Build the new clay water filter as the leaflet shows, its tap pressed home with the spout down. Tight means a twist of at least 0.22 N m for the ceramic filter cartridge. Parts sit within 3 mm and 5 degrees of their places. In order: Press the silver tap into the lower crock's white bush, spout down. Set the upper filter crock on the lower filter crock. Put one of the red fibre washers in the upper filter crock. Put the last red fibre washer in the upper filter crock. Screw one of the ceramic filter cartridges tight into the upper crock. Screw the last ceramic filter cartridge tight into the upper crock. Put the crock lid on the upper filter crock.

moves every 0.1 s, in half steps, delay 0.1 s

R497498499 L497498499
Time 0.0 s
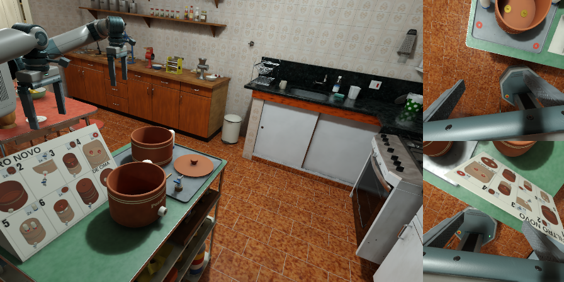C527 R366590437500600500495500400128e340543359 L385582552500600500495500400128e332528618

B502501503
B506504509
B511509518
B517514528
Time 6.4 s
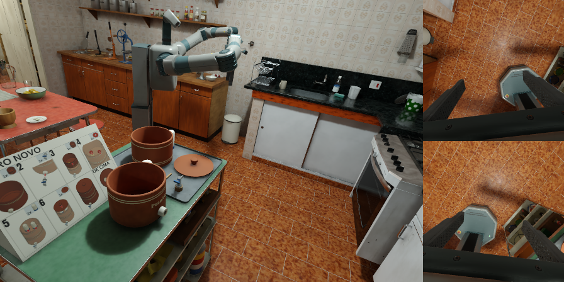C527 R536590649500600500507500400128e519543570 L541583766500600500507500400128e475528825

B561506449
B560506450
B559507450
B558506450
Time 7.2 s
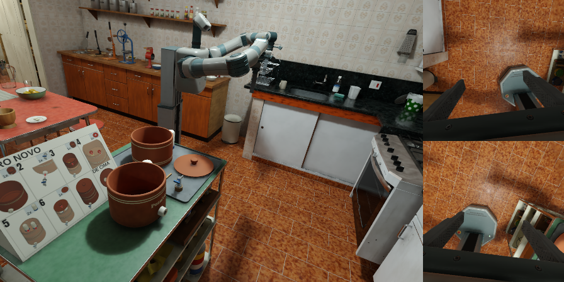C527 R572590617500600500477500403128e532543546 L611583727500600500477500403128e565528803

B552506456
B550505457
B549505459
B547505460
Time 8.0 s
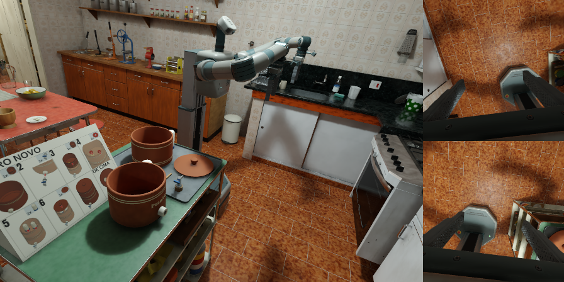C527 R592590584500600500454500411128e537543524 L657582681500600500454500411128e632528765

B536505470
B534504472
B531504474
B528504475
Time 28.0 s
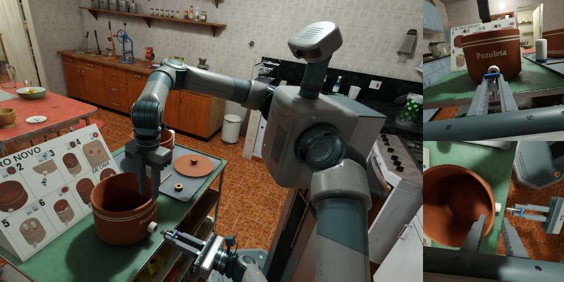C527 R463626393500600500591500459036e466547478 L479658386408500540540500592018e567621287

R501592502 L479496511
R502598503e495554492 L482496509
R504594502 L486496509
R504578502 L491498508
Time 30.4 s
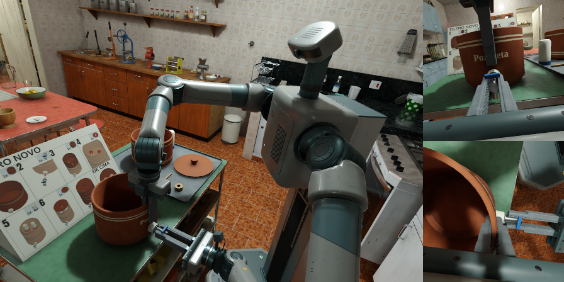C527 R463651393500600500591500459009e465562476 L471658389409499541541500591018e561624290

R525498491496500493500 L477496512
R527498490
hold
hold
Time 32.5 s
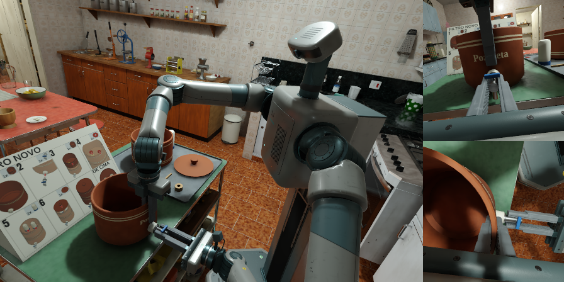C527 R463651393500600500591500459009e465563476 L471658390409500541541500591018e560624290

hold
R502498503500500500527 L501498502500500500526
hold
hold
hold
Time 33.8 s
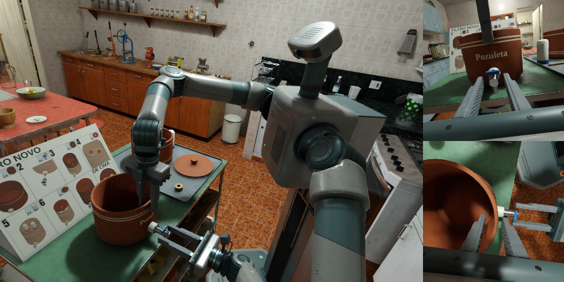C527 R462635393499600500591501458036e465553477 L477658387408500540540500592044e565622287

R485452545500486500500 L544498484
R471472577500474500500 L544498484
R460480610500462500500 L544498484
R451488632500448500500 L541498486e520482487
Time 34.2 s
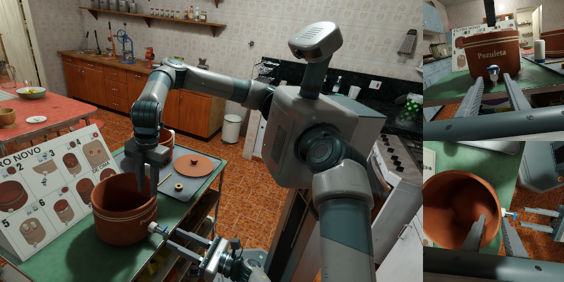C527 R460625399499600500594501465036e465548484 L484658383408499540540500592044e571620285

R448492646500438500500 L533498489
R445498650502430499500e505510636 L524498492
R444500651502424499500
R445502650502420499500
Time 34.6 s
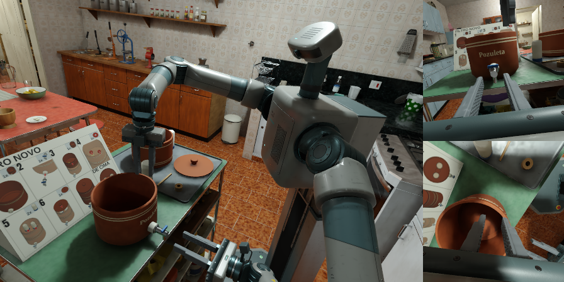C527 R451624422499600499600501498036e465549507 L490658381408499540540500592044e574617283

R445504650502416499500
R445504650500416500500
R445506650500418500500
R445506650501422502500e537516604
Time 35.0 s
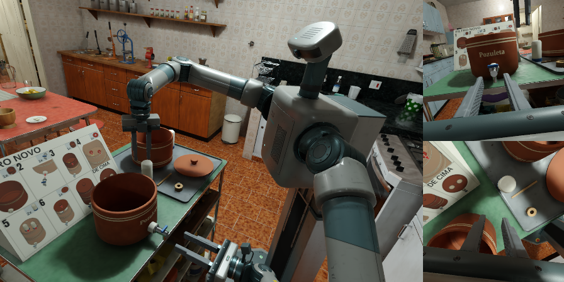C527 R442625447500600499590501544036e469552529 L491658381408499540540500592044e574617283

R445506650503426501500
R446506647503432501500
R448506643502440499500
R454506623500452500500
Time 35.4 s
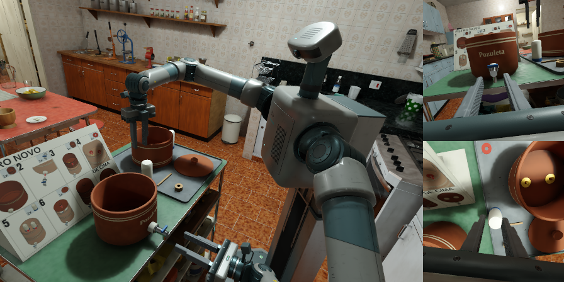C527 R433626472500600499563501578036e476555546 L491658381408499540540500592044e574617283

R466506597500466500500
R480502562501480502500
R490500532
hold
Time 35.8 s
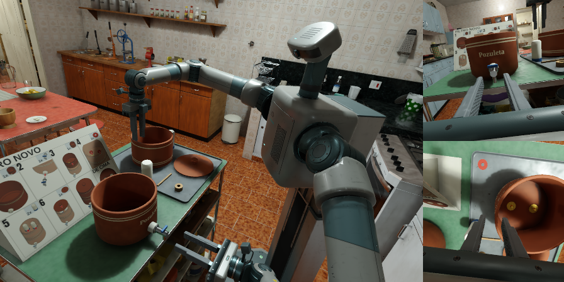C527 R426627490501600499543501590036e481558556 L490658381408499540540500592044e574617283

hold
hold
hold
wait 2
R502498496 L503500498
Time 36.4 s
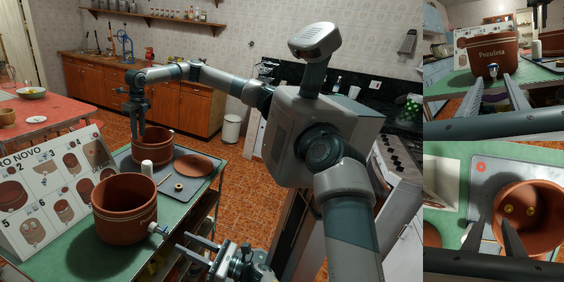C527 R426627491500600499542501591036e481558556 L490658381408499540540500592044e574617283

hold
hold
hold
hold
R504524502
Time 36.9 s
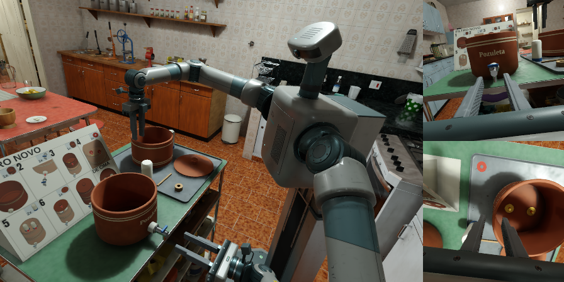C527 R426627491500600499542501591036e481558556 L491658380408499540540500592044e575617283

R504552502502498499500e493518493
R504582502
R501596502
R501600502
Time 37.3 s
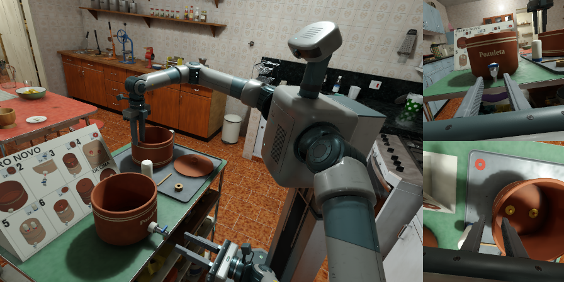C527 R426634491501600500542500591036e481560556 L491658380408499540540500592044e575617283

R503598501
R503582501
R503562501
R503536501
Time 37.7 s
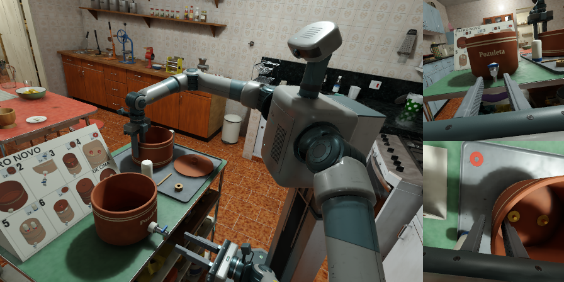C527 R426652491501600500542499591036e480568555 L491658380408499540540500592044e575617283

hold
hold
hold
R501498502500500500464
hold
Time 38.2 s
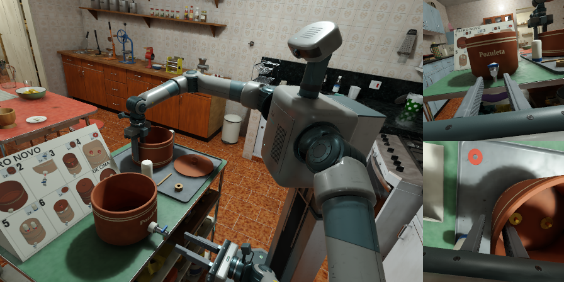C527 R426656491501600500542500591036e480571555 L491658380408499540540500592044e575617283

hold
hold
R502498499500500500500
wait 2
R503482501
R503464501
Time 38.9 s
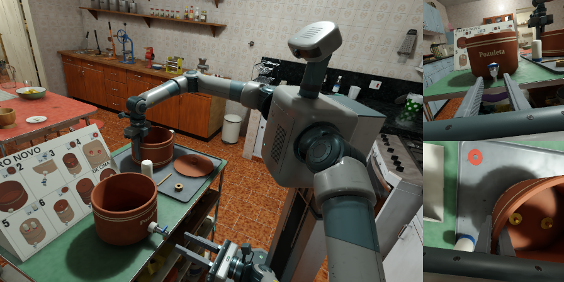C527 R426656491500600500542500591009e480571555 L491658380408499540540500592044e575617283

R502430499
R502396499e496448493
R506368491e488428477
R507348470
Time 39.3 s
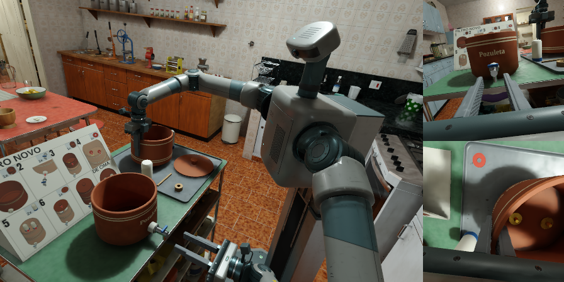C527 R425649491499600495542505591009e482568558 L490658381408499540540500592044e575617283

R507354439
R507370413
R509394393
R510414380
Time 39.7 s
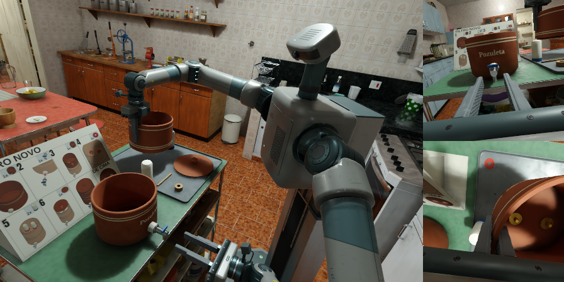C527 R426627483499600496542504591009e479557552 L491658381408499540540500592044e575617282

R512428372
R513438369e454460373
R515448366e458466368
R514454364e462470361
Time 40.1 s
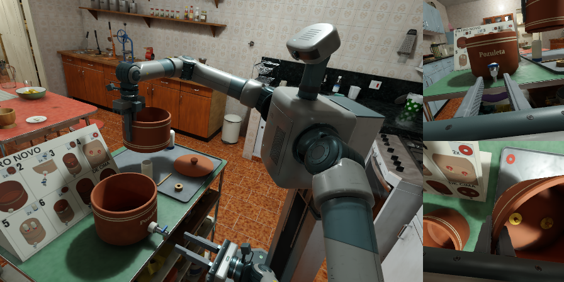C527 R426616462499600496542504591009e472551537 L490658380408499540540500592044e575617283

R514462364e469472352
R513466362e475476348
R513468362e482478344
R514472361e489484339
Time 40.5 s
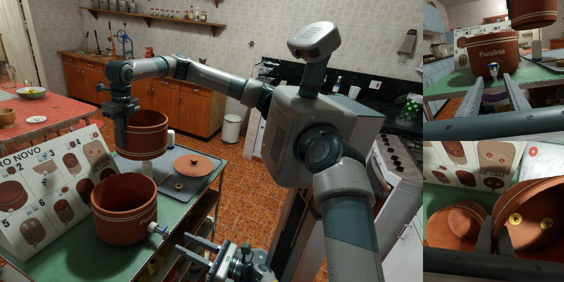C527 R427611438499600496542504591009e467547517 L491658380408499540540500592044e575617283

R515478363e497488337
R515482363e506492333
R514488364508498497500e514498331
R512492365e523502323
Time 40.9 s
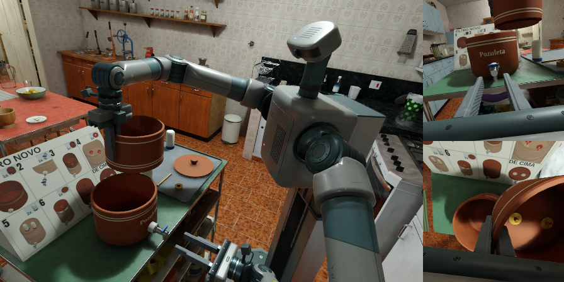C527 R429608413499600496542504591009e465546494 L491658380408499540540500592044e575617283

R511498368e533512323
R511504375e544516326
R511510401e544520348
R511514432511500498500e542522379
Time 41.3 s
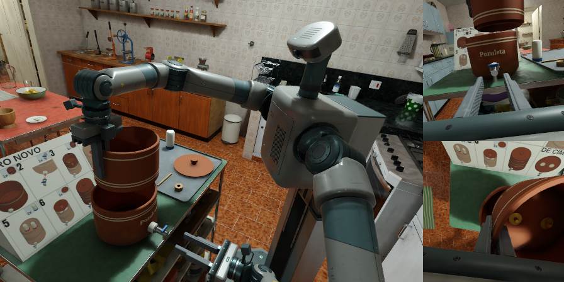C527 R430609389499600496541504591009e468548469 L491658380408499540540500592044e575617283

R509510469e533512413
Re524508437
hold
R503488512
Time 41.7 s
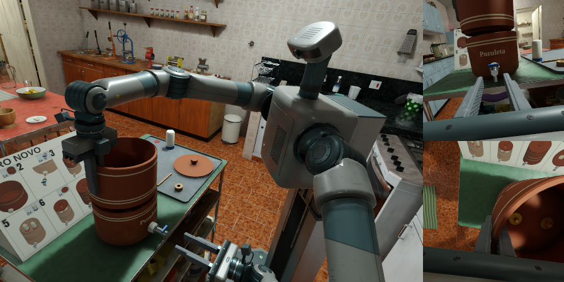C527 R430613379499600495541505591009e471550459 L491658380408499540540500592044e575617283

R505488508513500494500
R504488507516500495500
R505488508517500494500
R505488508514500496500
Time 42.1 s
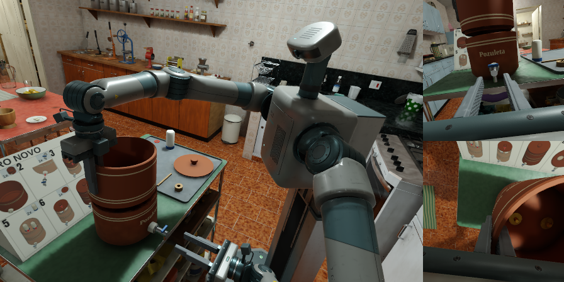C527 R430613379500600497541503591009e472550456 L491658380408499540540500592044e575617283

hold
R507488512511500495500
hold
hold
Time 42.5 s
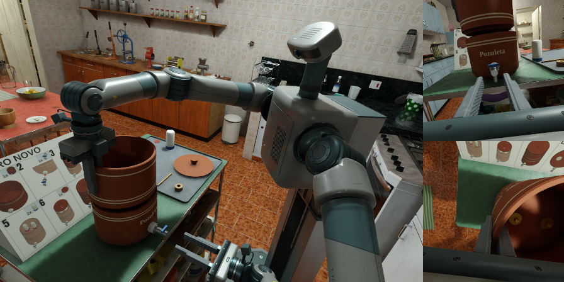C527 R430613379500600498541502591009e473550455 L491658380408499540540500592044e575617283

R507490507512500497500
hold
hold
hold
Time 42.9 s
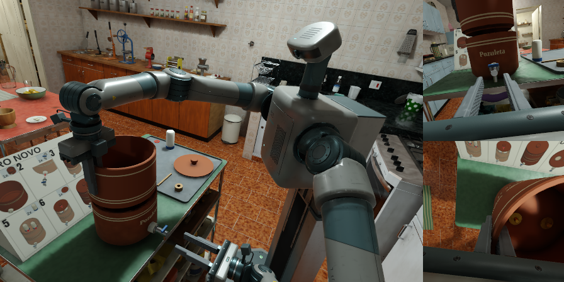C527 R430613379500600499541500591009e473551454 L491658380408499540540500592044e575617283

R506488510511500495500
R507490512
R509498514
R509510518512500497500
R509516518
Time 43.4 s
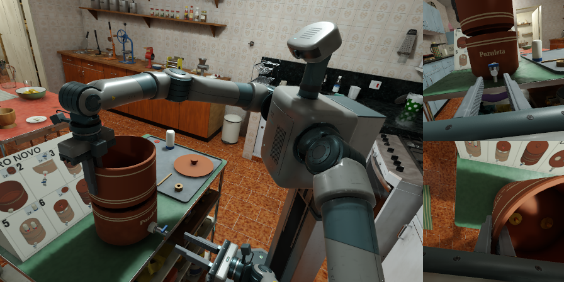C527 R430613379501600500541500591009e473551454 L491658380408499540540500592044e575617283

R507516515
R507514512
R506512510
hold
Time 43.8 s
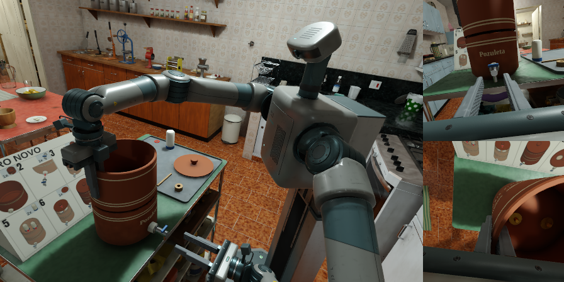C527 R430618380500600500541500591009e472553455 L491658380408499540540500592044e575617283

R506506510500500500525
hold
hold
hold
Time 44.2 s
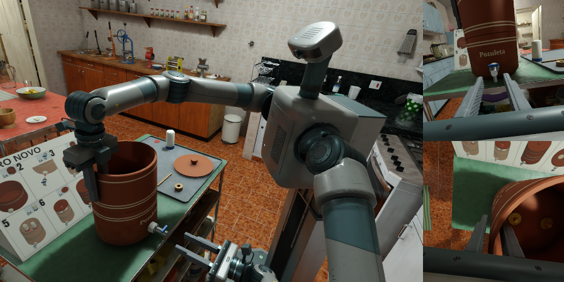C527 R431619381500600499541501591034e471554458 L491658380408499540540500592044e575617283

hold
hold
hold
L502496503
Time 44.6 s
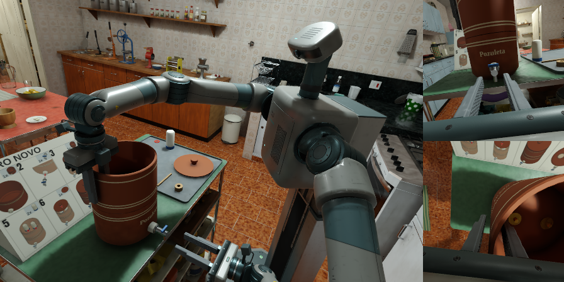C527 R431620381500600500541500591034e471554456 L491658380408499540540500592044e575617283

hold
hold
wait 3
R503496505
hold
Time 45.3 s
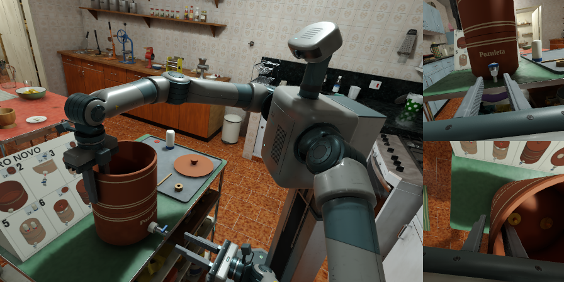C527 R431620381501600500541500591034e471554456 L491658380408499540540500592044e575617283

hold
hold
R502470503
R502440503
R502400503
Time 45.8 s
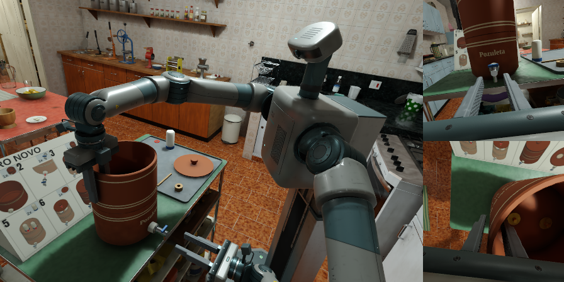C527 R431619381501600500541500591034e471554457 L491658380408499540540500592044e575617283

R503378505
R503380508500506500500
R497398518500518500500
R487426543500540500500
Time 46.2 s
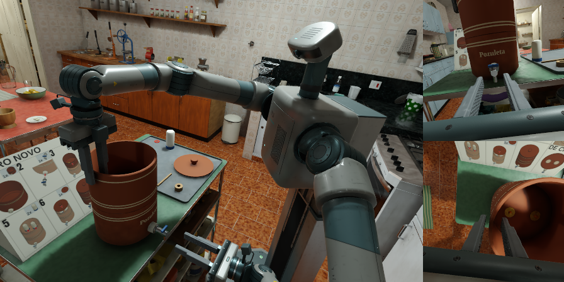C527 R431601382500600500541500591034e474544455 L491658380408499540540500592044e575617283

R475448573500564500500
R466468597500586500500
R463482606500602500500
R464492605500610500500
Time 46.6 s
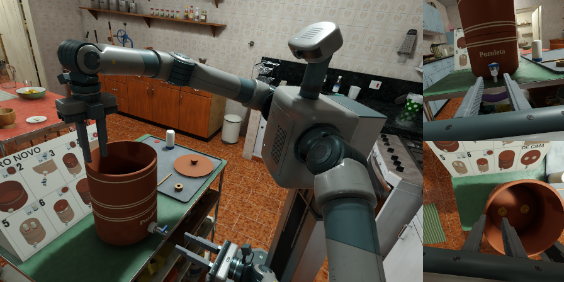C527 R427591391500600500568500574034e473538462 L491658380408499540540500592044e574617283

R466498599500614500500
R469500593500614500500
R468504588499616498503
R469504586499616498500
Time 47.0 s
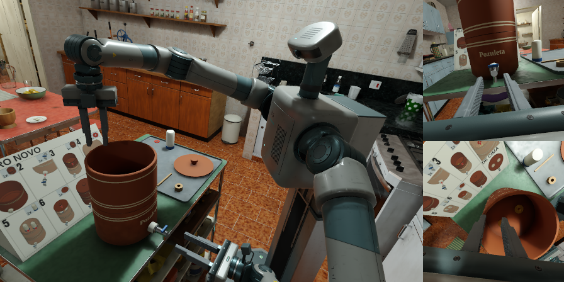C527 R421591408500600500598500518034e469537477 L491658380408499540540500592044e575617283

R470506585499616498500
R471506582500614500500e496492554
R473508581500614500500
R472508579502614499500
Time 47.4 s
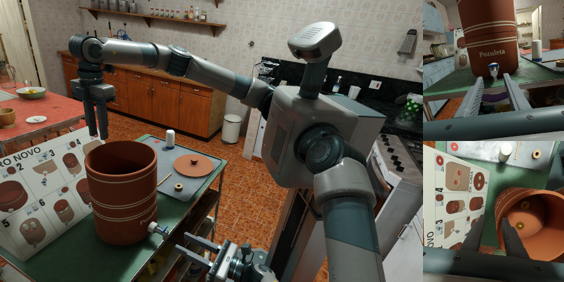C527 R415592422501600499588499452037e468536489 L491658380408499540540500592044e575617283

R473510581502616499500
R472512579500616500500
R472512579500614500500
R471514582500614500500
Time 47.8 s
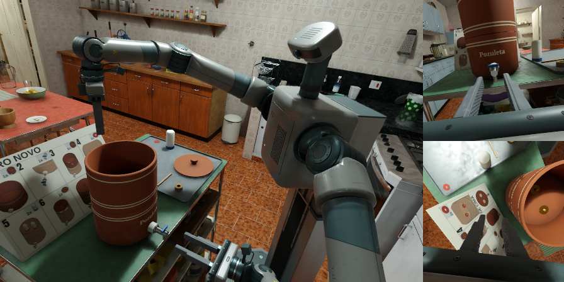C527 R411594433501600499547499412037e468535498 L491658380408499540540500592044e575617283

R472514584500614500500
R470516585500616500500
R469518586500616500500
R466520590500616500500
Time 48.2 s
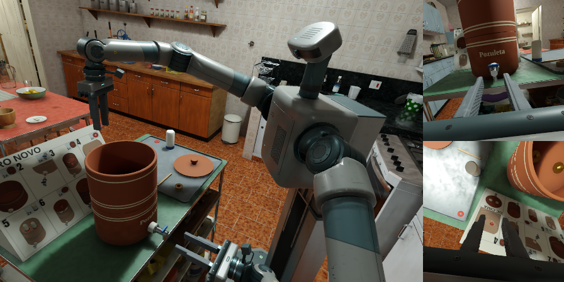C527 R405597448500600499473499404037e468535507 L491658380408499540540500592044e575617283

R467524594502614499500e502508534
R463528603502614499500e502510534
R460536610502612499503
R457546619500598500500
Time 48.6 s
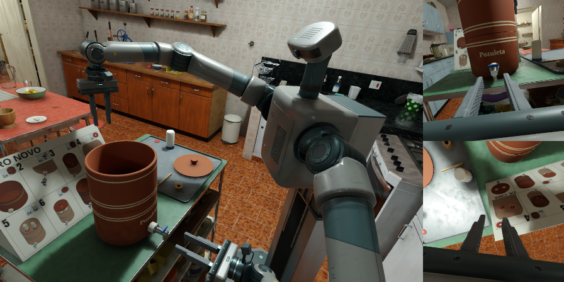C527 R399601463500600499419500441037e469536514 L491658380408499540540500592044e575617283

R454560623500578500500
R459570611501548502500
R468584588
R482602554
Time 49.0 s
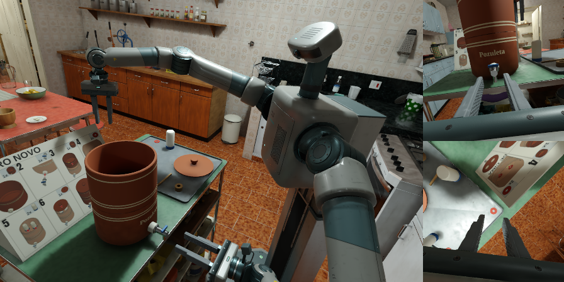C527 R392610483500600499401500486040e469542521 L491658380408499540540500592044e575617283

R493622526
R501640509
R502650503
R504650502
